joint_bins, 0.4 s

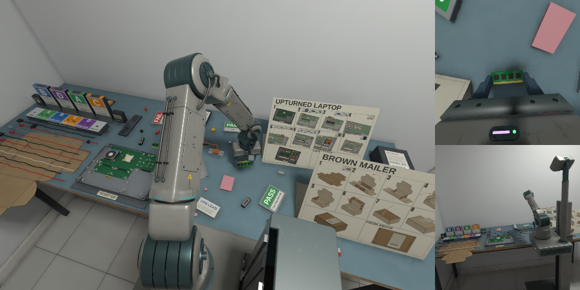R joints 76 52 -31 107 46 35 -70, -24 -485 26, 0 0 -100, 92 40 0, 67. Torso joints 562. Base. Head -74 49. Camera -56 74 771, 18 -64 -75, -96 -27 0

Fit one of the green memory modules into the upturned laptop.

95 109 124 153 127 122 156 142 128 128 128 128 128 128
